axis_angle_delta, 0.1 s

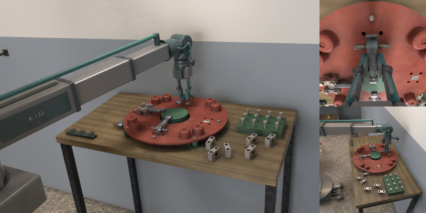R 865 -244 904, 0 0 -100, 1 -100 0, 19. Camera -374 -805 1468, 80 44 -41, 44 -89 -9

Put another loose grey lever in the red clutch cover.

position: 0.0 0.0 -0.1; rotation: 0.18 0.11 -0.98 0.3; gripper: 1.0
